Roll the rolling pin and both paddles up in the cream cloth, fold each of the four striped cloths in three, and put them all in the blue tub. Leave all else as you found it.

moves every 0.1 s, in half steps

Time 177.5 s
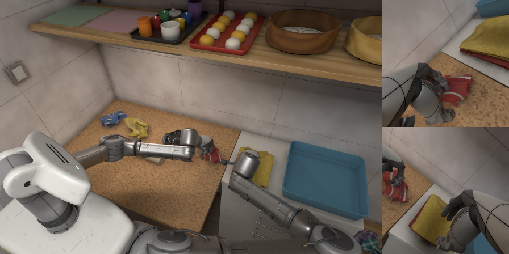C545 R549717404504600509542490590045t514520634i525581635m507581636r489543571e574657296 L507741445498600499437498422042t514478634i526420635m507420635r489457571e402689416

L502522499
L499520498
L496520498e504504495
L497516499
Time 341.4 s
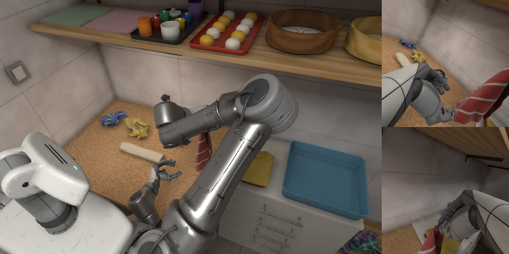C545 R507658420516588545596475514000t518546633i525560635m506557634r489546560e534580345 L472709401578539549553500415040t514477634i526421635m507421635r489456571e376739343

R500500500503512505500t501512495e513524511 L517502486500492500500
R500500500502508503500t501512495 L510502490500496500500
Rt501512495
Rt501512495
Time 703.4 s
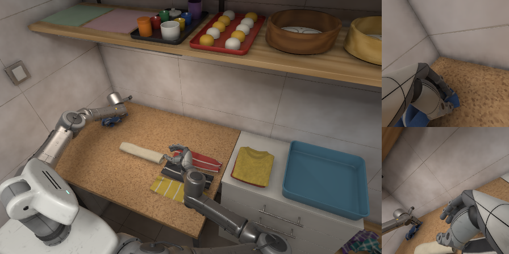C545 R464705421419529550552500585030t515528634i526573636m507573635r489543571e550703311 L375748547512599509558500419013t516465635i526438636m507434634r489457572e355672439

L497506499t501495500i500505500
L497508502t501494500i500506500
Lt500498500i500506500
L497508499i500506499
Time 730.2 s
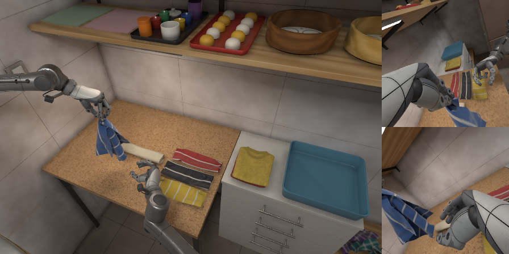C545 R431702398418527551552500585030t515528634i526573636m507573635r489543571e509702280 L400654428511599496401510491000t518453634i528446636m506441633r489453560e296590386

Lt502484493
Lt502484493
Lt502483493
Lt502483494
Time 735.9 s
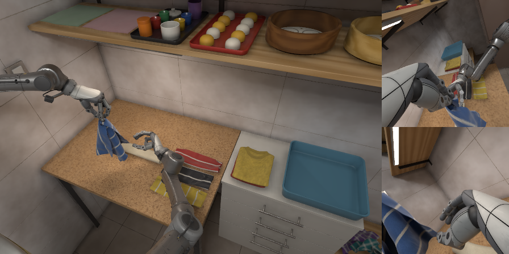C545 R423705441403518517511473596025t515530634i526571636m507571635r489543571e482692324 L400654429511599496401510491000t518453634i528446636m506441633r489453560e296590385

Lt502484494
Lt502483494
Lt502483494
Lt502484493
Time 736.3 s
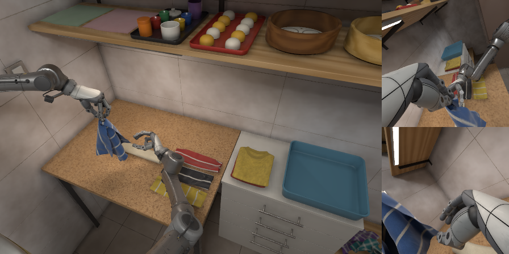C545 R423705441403518517511473596025t515530634i526571636m507571635r489543571e482692324 L400654429511599496401510491000t518453634i528446636m506441633r489453560e296590385

Lt502484493
Lt502484493
Lt502484493
Lt502484494
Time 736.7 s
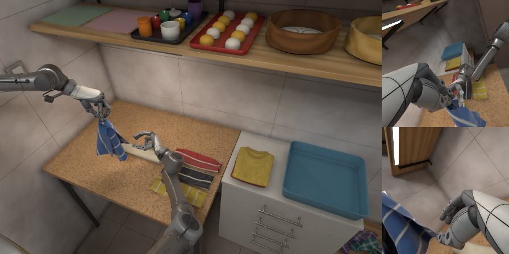C545 R423705441403518517511473596025t515530634i526571636m507571635r489543571e482692324 L400654429511599496401510491000t518453634i528446636m506441633r489453560e296590385

Lt502483494
R496498498 Lt502483494
R490500499 Lt502484493
R481502499 Lt502484493
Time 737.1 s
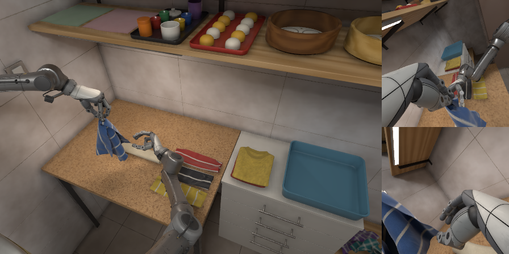C545 R422705441403518517511473596025t515530634i526571636m507571635r489543571e481692325 L400654429511599496401510491000t518453634i528446636m506441633r489453560e296590385

R475502500 Lt502484493
R470502501502500499500 Lt502484494
R473502501 Lt502483494
R473502501 Lt502483494
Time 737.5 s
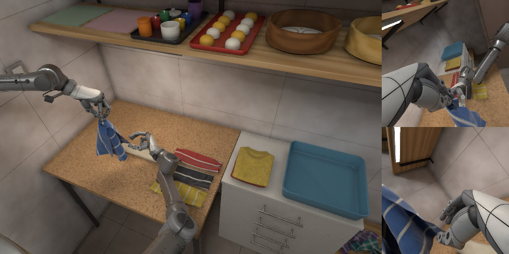C545 R416706442403518517511473596025t515530634i526571636m507571635r489543571e477693326 L400654429511599496401510491000t518453634i528446636m506441633r489453560e296590385

R473502501 Lt502484493
R478502498 Lt502484493
R485500497 Lt502484493
Lt502484493
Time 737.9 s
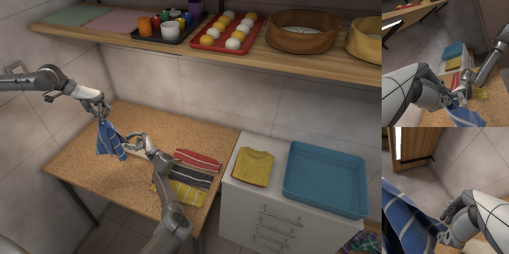C545 R412707443403518517511473596025t515530634i526571636m507571635r489543571e474693327 L400654429511599496401510491000t518453634i528446636m506441633r489453560e296590385

R499498498 Lt502484494
Lt502483494
Lt502483494
Lt502484493
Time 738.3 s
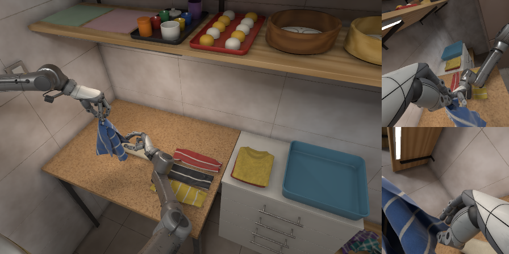C545 R411707443403518517511473596025t515530634i526571636m507571635r489543571e473693327 L400654429511599496401510491000t518453634i528446636m506441633r489453560e296590385

Lt502484493
Lt502484493
Lt502484494
Lt502483494
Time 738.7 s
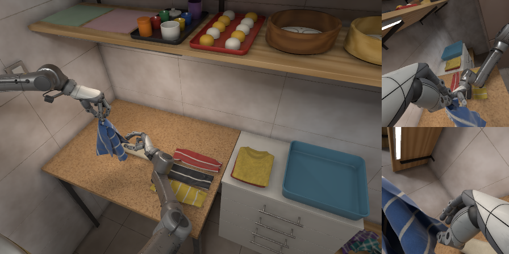C545 R411707443403518517511473596025t515530634i526571636m507571635r489543571e473693327 L400654429511599496401510491000t518453634i528446636m506441633r489453560e296590385

R502496496 Lt502483494
Lt502484493
R502496495 Lt502484493
Lt502484493
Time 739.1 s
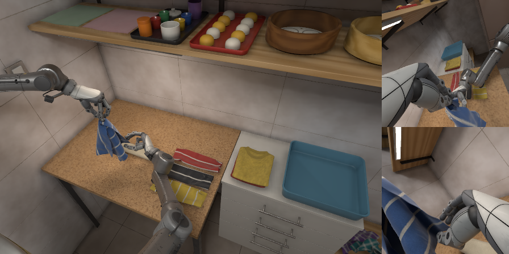C545 R411707443403518517511473596025t515530634i526571636m507571635r489543571e474693327 L400654429511599496401510491000t518453634i528446636m506441633r489453560e296590385

Lt502484493
Lt502484494
Lt502483494
Lt502483494
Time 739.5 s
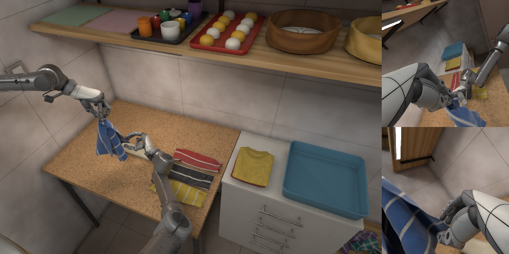C545 R411707443403518517511473596025t515530634i526571636m507571635r489543571e474693327 L400654429511599496401510491000t518453634i528446636m506441633r489453560e296590385

Lt502484493
Ri500499500m500499500 Lt502484493
Rt501504500i500495500m500496500 Lt502484493
Rm500495500 Lt502484494
Rt501504500i500494500m500495500 Lt502483494
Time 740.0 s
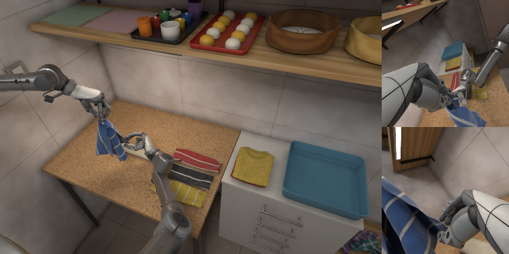C545 R411707443403518517511473596019t516533634i526567636m507568635r489543571e474693327 L400654429511599496401510491000t518453634i528446636m506441633r489453560e296590385

Rt501504500i500494500m500495500 Lt502483494
Ri500494500m500495500 Lt502484493
Rt501503500i500494500m500495500 Lt502484493
Rt501503501i500494500m500495500 Lt502484493
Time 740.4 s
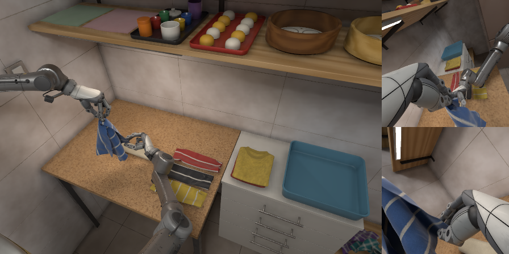C545 R411707443403518517511473596009t516536634i526561636m507562635r489543571e474693327 L400654429511599496401510491000t518453634i528446636m506441633r489453560e296590385

Rt501503501i500495500m500495500 Lt502484493
Rt501504500m500495500 Lt502484494
Rt501506500m500496500 Lt502483494
Rt501506500i500496499m500495500 Lt502483494
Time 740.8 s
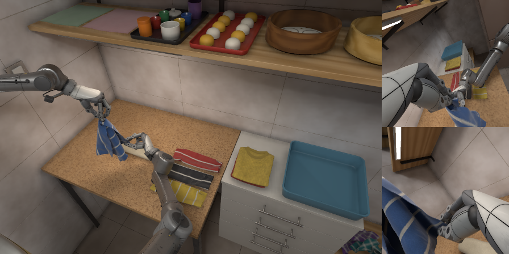C545 R411707443403518517511473596000t517541635i526555636m507556636r489543571e474693327 L400654429511599496401510491000t518453634i528446636m506441633r489453560e296590385

Rt501505500i500495499m500495500 Lt502484493
Rt501507499 Lt502484493
Rt501507498i499497499m500497498 Lt502484493
Rt502514495i498494498m499494496r500500498 Lt502484493
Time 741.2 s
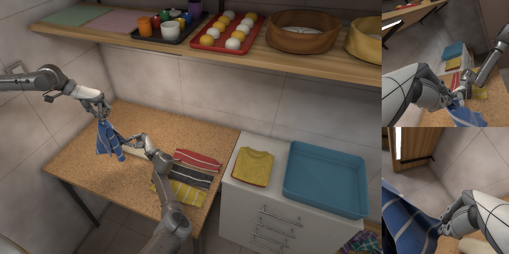C545 R411707443403518517511473596000t517542636i527554636m507554637r489543571e474693327 L400654429511599496401510491000t518453634i528446636m506441633r489453560e296590385

Rt502520493i496491497m499490495r500500497 Lt502484494
Rt503522492i496490496m498489494r500500497 Lt502483494
Rt503522492r500500497 Lt502483494
Rt502521492r500500497 Lt502484493
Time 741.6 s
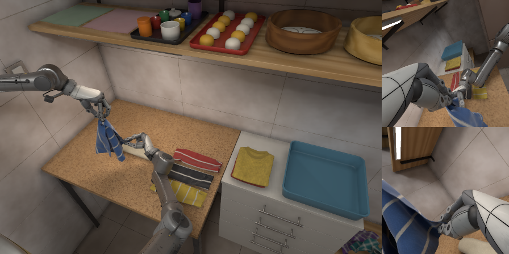C545 R411707443403518517511473596000t517543635i526554636m506553636r489543568e474693327 L400654429511599496401510491000t518453634i528446636m506441633r489453560e296590385

Rt502521492r500500497 Lt502484493
Rt502521492r500501497 Lt502484493
Rt502521492r500501497 Lt502484494
Rt502521492r500501497 Lt502483494
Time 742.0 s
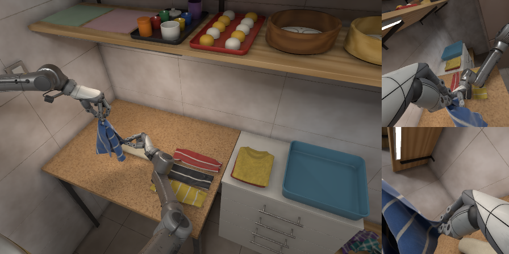C545 R411707443403518517511473596000t517544635i526554636m504552635r489544564e474693327 L400654429511599496401510491000t518453634i528446636m506441633r489453560e296590385

Rt502521492r500501497 Lt502484494
Rt502521492 Lt502484493
Rt502521492r500501499 Lt502484493
Rt502521492r500502499 Lt502484493
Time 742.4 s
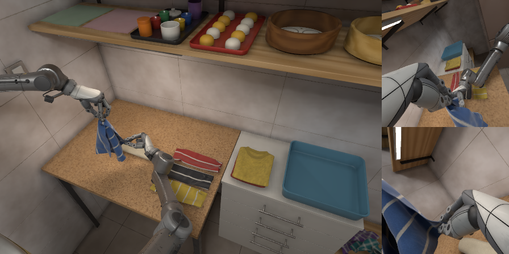C545 R411707443403518517511473596000t517544635i526554636m504552635r489545561e474693327 L400654429511599496401510491000t518453634i528446636m506441633r489453560e296590385

Rt502521492 Lt502484494
Rt502521492 Lt502483494
Rt502521492 Lt502483494
Rt502521492 Lt502484493
Rt502521492 Lt502484493
Rt502521492 Lt502484493 B500496500
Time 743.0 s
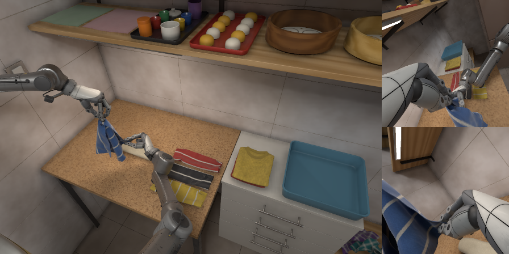C545 R411707443403518517511473596000t517544635i526554636m504552635r489547560e474693327 L400654429511599496401510491000t518453634i528446636m506441633r489453560e296590385

Rt502521492 Lt502484493 B499485500
Rt502521492 L504498495501500502500t502484494 B497469501
R509496492t502521492 Lt502483494 B496456501
Rt502521492 L514492488t502483494 B496452501
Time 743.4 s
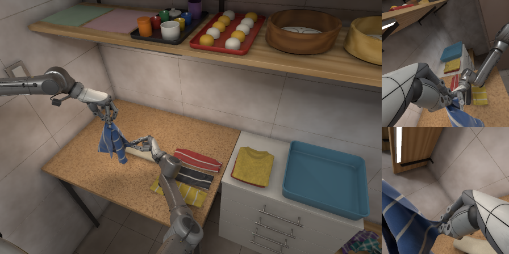C545 R423707436403518516511473596000t517544635i526554636m504552635r489547560e484693321 L412654422510599496401510491000t518453634i528446636m506441633r489453560e306590380

Rt502521492 L507494492t502484493 B496458501
Rt502521492 Lt502484493 B497473501
Rt502521492 Lt502484493
Rt502521492 Lt502484494
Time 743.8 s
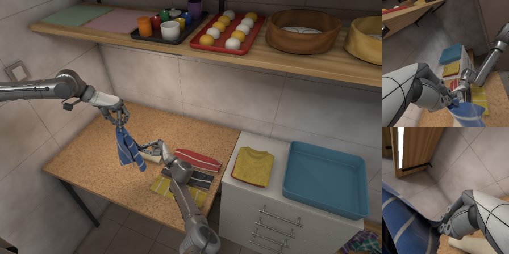C545 R432707431403518516511473596000t517544635i526554636m504552635r489547560e493693316 L421653416510599497401509491000t518453634i528446636m506441633r489453560e316590373

Rt502521492 Lt502484494
Rt502521492 Lt502484494
Rt502521492 Lt502484493
Rt502521492 Lt502484493
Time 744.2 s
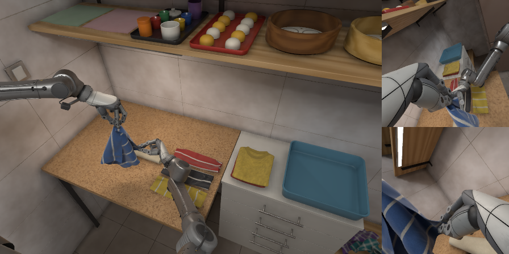C545 R431707431403518516511473596000t517544635i526554636m504552635r489547560e493693316 L419654417510599496401510491000t518453634i528446636m506441633r489453560e315590374

Rt502521492 Lt502484493
Rt502521492 Lt502483494
Rt502521492 Lt502483494
Rt502521492 Lt502483494
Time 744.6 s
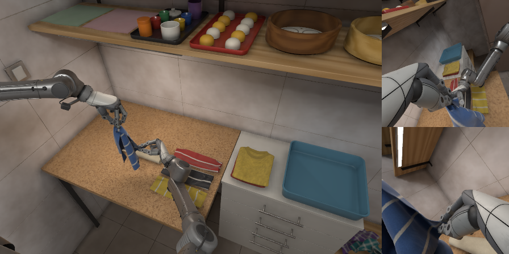C545 R430707431403518516511473596000t517544635i526554636m504552635r489547560e493693316 L419654417510599496401510491000t518453634i528446636m506441633r489453560e315590374

Rt502521492 Lt502484493
Rt502521492 Lt502484493
Rt502521492 Lt502484493
Rt502521492 Lt502484493
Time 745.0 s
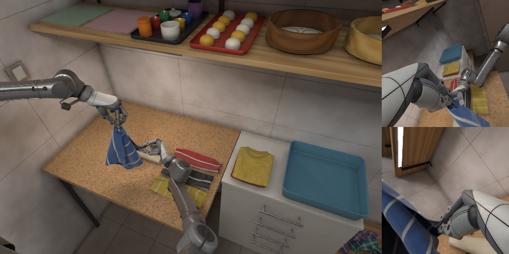C545 R431707431403518516511473596000t517544635i526554636m504552635r489547560e493693316 L419654417510599496401510491000t518453634i528446636m506441633r489453560e315590374

Rt502521492 Lt502484494
Rt502521492 Lt502483494
Rt502521492 Lt502483494
Rt502521492 Lt502484493
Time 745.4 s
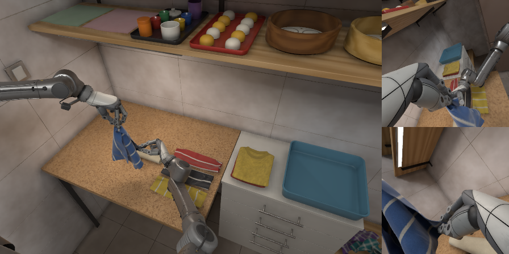C545 R430707431403518516511473596000t517544635i526554636m504552635r489547560e493693316 L419654417510599496401510491000t518453634i528446636m506441633r489453560e315590374

Rt502521492 Lt502484493
Rt502521492 Lt502484493
Rt502521492 Lt502484494
Rt502521492 Lt502483494
